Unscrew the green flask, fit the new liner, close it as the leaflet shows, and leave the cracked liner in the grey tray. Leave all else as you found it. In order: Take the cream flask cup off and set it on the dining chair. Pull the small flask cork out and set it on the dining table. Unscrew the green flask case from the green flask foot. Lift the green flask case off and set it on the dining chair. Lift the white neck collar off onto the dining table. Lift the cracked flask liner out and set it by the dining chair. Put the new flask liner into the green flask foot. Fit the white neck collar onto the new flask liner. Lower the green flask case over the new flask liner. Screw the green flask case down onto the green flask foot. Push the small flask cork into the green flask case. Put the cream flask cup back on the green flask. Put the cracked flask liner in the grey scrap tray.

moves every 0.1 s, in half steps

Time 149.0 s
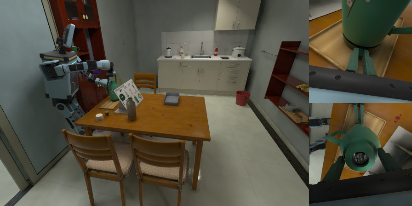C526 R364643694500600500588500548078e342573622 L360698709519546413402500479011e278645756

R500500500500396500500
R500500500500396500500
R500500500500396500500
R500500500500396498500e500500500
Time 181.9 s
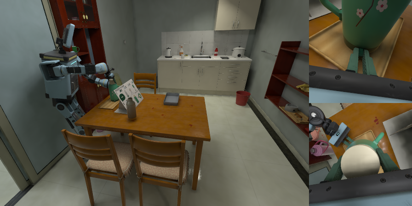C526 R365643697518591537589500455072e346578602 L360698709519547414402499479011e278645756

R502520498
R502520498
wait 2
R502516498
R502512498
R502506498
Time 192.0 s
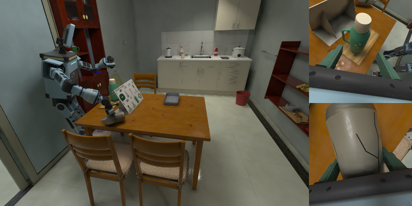C526 R397690561522597513551500414089e321598542 L353619738517562423402501478080e274616789

R500412502
R500398500
R500396500502502498500
R500394502e478452474
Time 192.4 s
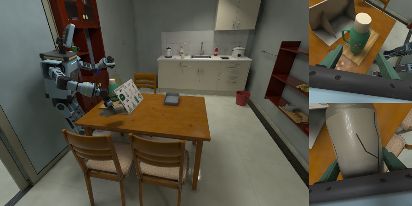C526 R397669561523596514550500413089e316588536 L353619738517561423402501478080e274616789

R500392502503502496500
R500392502
R500394500500502498500
R502392500503502496500
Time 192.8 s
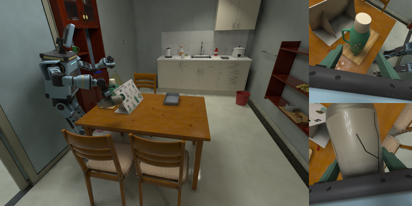C526 R398645561526596514548500413089e311580531 L353619738517561423402500478080e274616789

R502394502503502496500
R499402508503502496500
R493412519
R487428532500502498500e494476497
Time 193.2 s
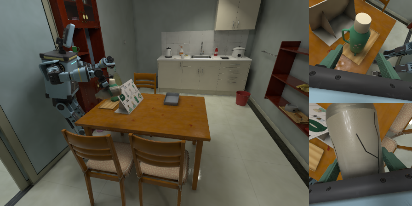C526 R397625564528595515547500412089e308575529 L353619738517561423402500478080e274616789

R482442546501504496500e494478497
R473462562503502496500
R467476578503502496500
R463490587
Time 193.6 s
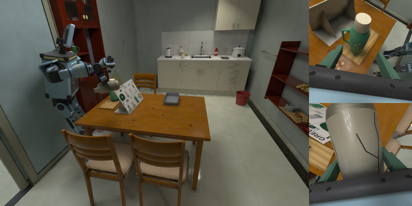C526 R390618578531594515545499411089e308572529 L353619738517562423402501478080e274616789

R460496593502502498500
R460498597502502498500
R460498597503502496500e523488518
R458498596
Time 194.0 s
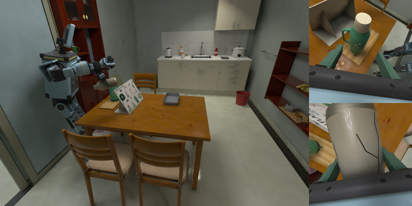C526 R382617600534593516543500410089e312570532 L353619738517562423402500478080e274616789

R458498596503500496500
R460500597503502496500
R460498595
R464498581502502498500e538484541
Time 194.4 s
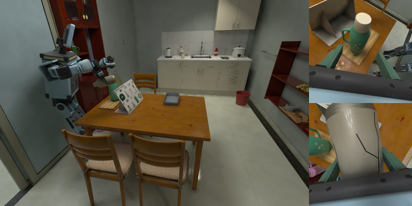C526 R373617620536592517542500409089e320568539 L353619738517562423402500478080e274616789

R471500566
R484498538
R494500511
hold
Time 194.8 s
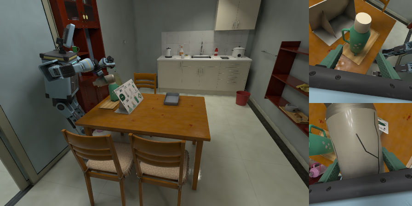C526 R370617627536592517542500409089e325566545 L353619738517562423402500478080e274616789

hold
hold
B499498500
B497494500
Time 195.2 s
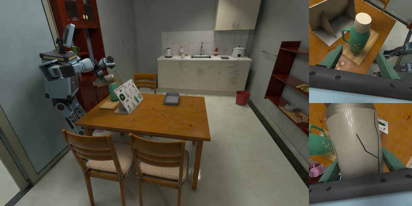C526 R370617627536592517542500409089e325566544 L353619738517561423402500478080e274616789

R498498498500500498500 B495489500
B493485500
B492482500
B490478500
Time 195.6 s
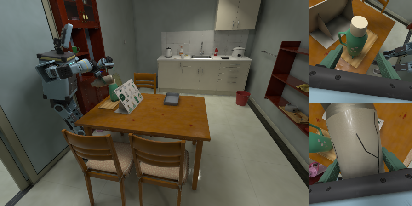C526 R367617619537591517542500409089e323567538 L351619730517561423402501478080e272616783

B488474501
B487471501
B486469500
B484467500
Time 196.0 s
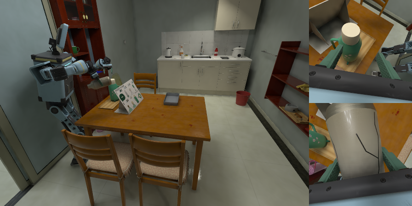C526 R364617605537591517542500409089e319567524 L347619716518561423402501478080e268616769

B484466500
B483464501
B483463501
B483463500
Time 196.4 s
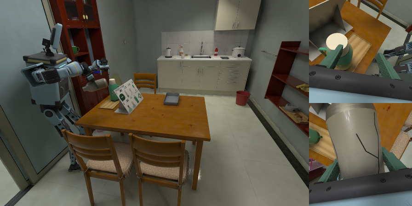C526 R359617588537591517542500409089e315567508 L343619699518561423402501478080e264616753

B483463500
B483463500
B483464501
B484466501
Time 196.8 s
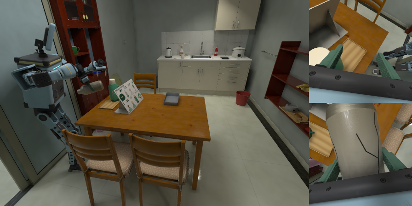C526 R354617571537591517542500409089e310567490 L338619682518562423402501478080e259616735

B485468500
B487471500
B488474500
B489477500
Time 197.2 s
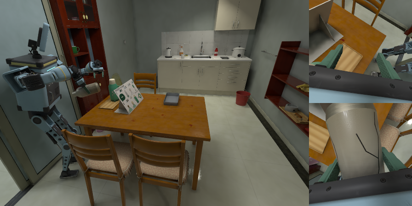C526 R351617558537591517542500409089e307567476 L334619669518562423402501478080e255616721

B491480500
R500498502 B493484501
B494488501
B496492500
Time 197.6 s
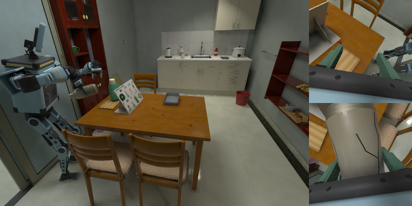C526 R349618551537591518543500409089e305567469 L332619662518562423403501478080e253616713

B498496500
hold
B500498500
B500495499
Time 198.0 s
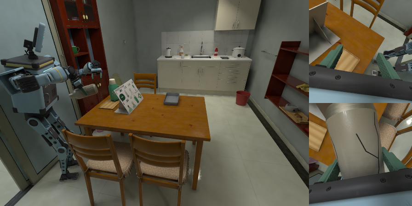C526 R349617551537591517542500409089e305567467 L332619661518561423403500478080e252616712

B499493499
B498491499
B498489499
B498487499
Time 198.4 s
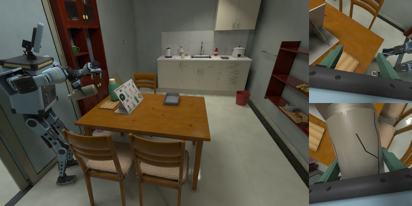C526 R349617546537591517542500409089e304567463 L332619656518561423402501478080e253616708

B498485499
B497483498
B497481498
B497479498
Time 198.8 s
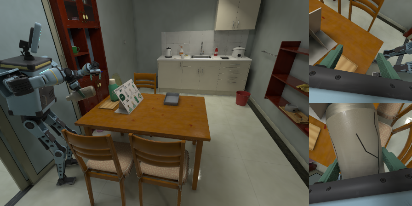C526 R349617537537591517542500409089e304567455 L333619648517561423402501479080e254616700

B496478498
B496476498
B496474497
B495473497
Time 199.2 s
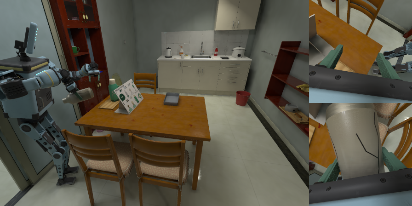C526 R349617525537591517541500409089e303567444 L334619636517561423402501479080e255616689

B495471497
B495469497
B495468497
B495467497
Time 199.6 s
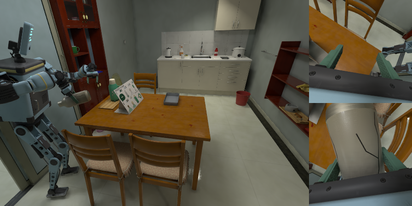C526 R348617510537591516540500408089e302567430 L334619621516561423402501480080e256616676

B495466497
B494465497
B494464497
B494463496
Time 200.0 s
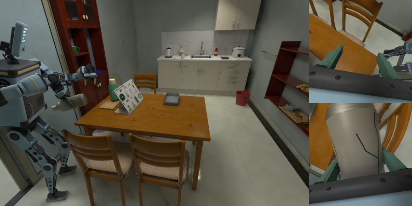C526 R348617493537591516539500408089e301567414 L335619604515561423402501481080e257616660

B494463496
B493462496
B493461497
B494461497
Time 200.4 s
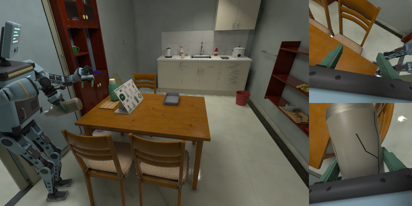C526 R347617474538591516538500408089e299567395 L335619586514561422402501482080e258616642

B494460496
B493460496
B493460496
B494460496
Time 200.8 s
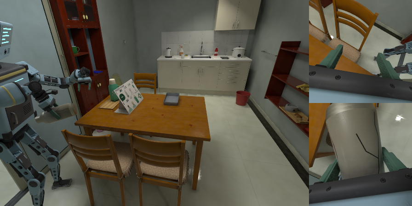C526 R345617455538591515537500407089e296567377 L335619566513561422401501484080e258616624

B494460496
B493461496
B493461496
B494462496
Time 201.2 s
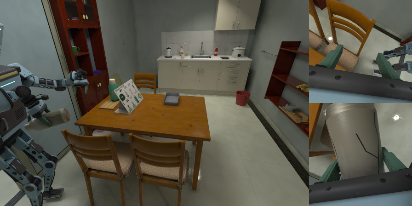C526 R344617435538591515536500407089e294567358 L335619547512561422401501485080e259616606

B494462497
B494463497
B494463497
B494464496
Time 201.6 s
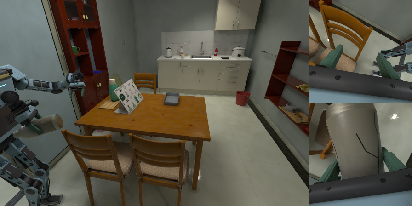C526 R343618418538591514535500406089e292567341 L335619529512561422401500486080e259616589

B494465496
B494467497
B495468497
B495469497
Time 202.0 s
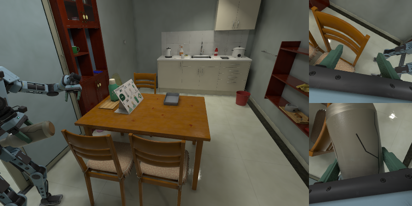C526 R341617402538591514534500406089e290567325 L334619513511561422401501487080e260616573

B495471497
B496472498
B496474498
B496475497
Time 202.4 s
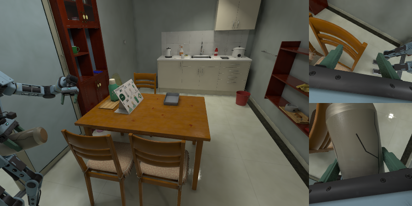C526 R340618388538591514533500406089e288567312 L334619500510562422401501487080e260616560

B496477497
B496479498
B497481499
B497482498
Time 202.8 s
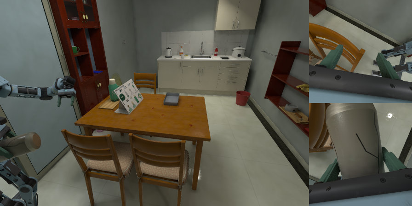C526 R339617379538591513533500406089e286567302 L333619490510562422401501488080e260616550

B498484498
B498486499
B498488499
B498491499
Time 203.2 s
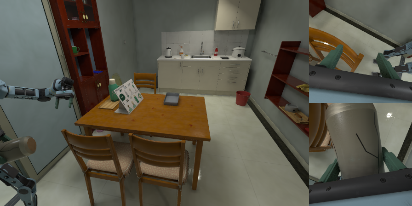C526 R338618372538591513532500405089e285567295 L333619484509562422401501489080e260616544

B499493499
B499495500
B499497500
hold
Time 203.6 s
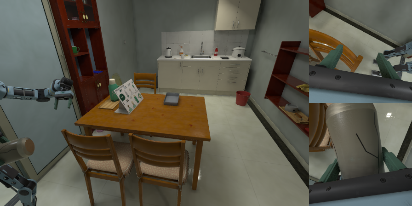C526 R338618370538591513532500405089e284567293 L333619482509562422401500489080e259616541

B502499500
B504497502
B507494503
B509492504
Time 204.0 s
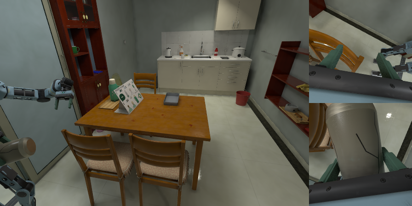C526 R340617369538591513533500406089e287567292 L335619481510561422401501488080e261616540

B511490506
B514487507
B516485508
B518484509
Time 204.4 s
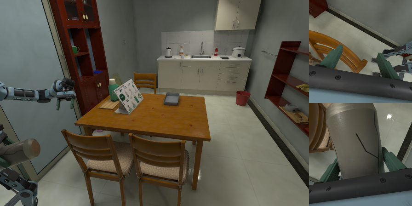C526 R348617367538591514535500406089e295567288 L340619478512561422401501486080e264616536

B521482510
B523480511
B525478513
B527476514
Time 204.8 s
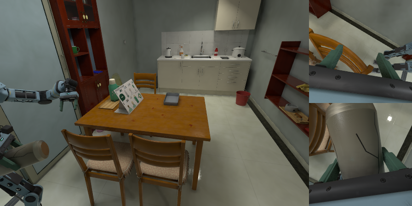C526 R361617363538591516538500408089e310567283 L349619474514561422402501482080e271616530

B530474514
B532473515
B533472516
B534470517
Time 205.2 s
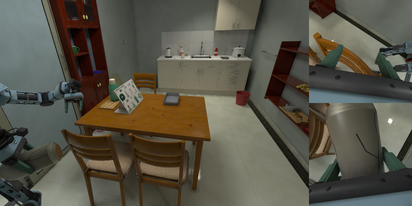C526 R378617359537591517543500410089e331567276 L361619469518561423403501477080e280616521

B536469517
B538468518
B539467519
B540465520
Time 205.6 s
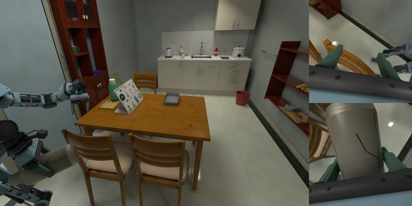C526 R399617355536591519548500412089e356567270 L376619464523561424404501472080e291616511

B541464520
B542464520
B544463521
B545462522
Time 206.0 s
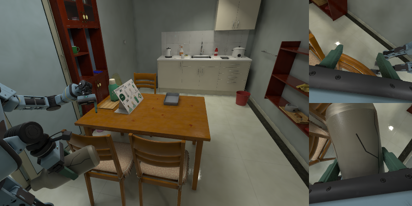C526 R423617351534591522553500415089e385567264 L392619459527561426406501466080e305616501

B545462522
B545462522
B545461522
B545461522
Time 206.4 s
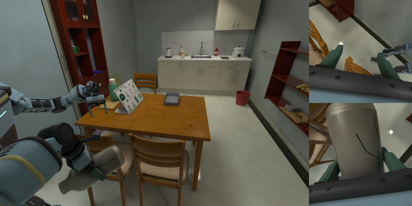C526 R448617350533591524559500419089e416567260 L410619455532561428409501459080e320616491

B545461522
B545461522
B545461522
B545462521
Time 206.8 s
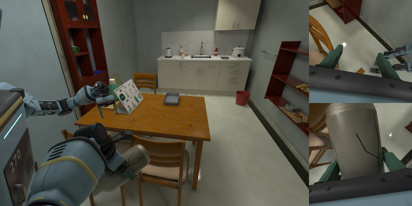C526 R473617350531591526564500423089e448567258 L429619452537561430412501453080e336616482

B544463521
B543463521
B542464521
B541465520
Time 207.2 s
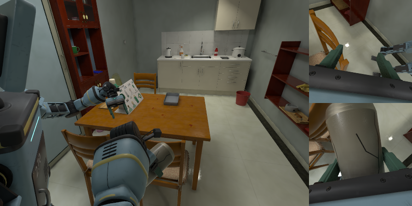C526 R497617351529591528569500428089e478567259 L446619451542562433415501448080e352616475

B540465519
B539466519
B538468518
B536469517
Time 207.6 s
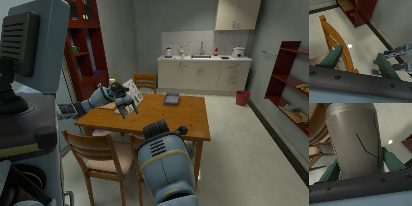C526 R519618354528591530573500432089e506567260 L462619450545562435418501443080e367616469

B534470517
B533472517
B531474515
B529475514
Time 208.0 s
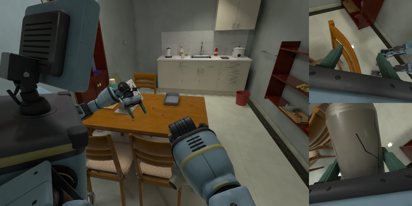C526 R537618358526591531576500436089e528567263 L475619451548562438421501439080e380616464

B526477513
B524478512
B522480511
B520483510
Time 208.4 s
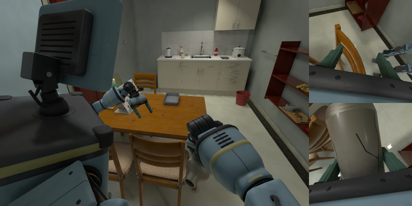C526 R550618360525591532579500438089e546567266 L485619452551562440423501436080e390616461

B518485508
B516486507
B513488506
B511491506
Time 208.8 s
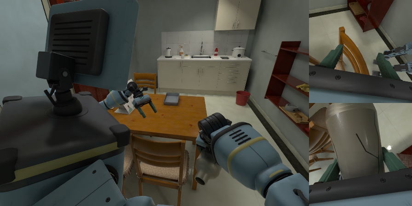C526 R558618363524591533580500440089e557567268 L491619452552562441424500435080e396616460

B508493504
B505495503
B503497502
hold
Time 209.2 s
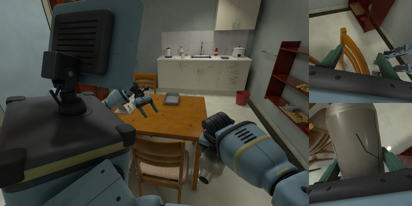C526 R560618363524591533581500441089e561567269 L493619453552562441425500434080e398616459

hold
hold
hold
B502498501
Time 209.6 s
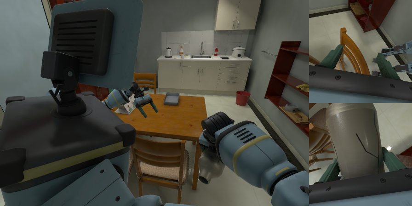C526 R560617364524591533581500441089e561567269 L493619453552561441425501434080e398616459

B505494503
B508491505
B511488506
B514485507
